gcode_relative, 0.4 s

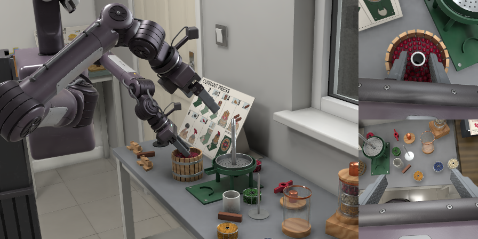R 351 -360 435, 63 14 -77, 14 -99 -7, 110. L 479 128 97, 58 -21 -79, -34 -94 0, 37. Base. Camera -62 -1411 769, 30 90 -32, 94 -34 -5

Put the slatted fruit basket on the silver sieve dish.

T2 G91 G1 X0.3 Y0.2 Z2.5 A0.0 B0.0 C0.0 S11.7
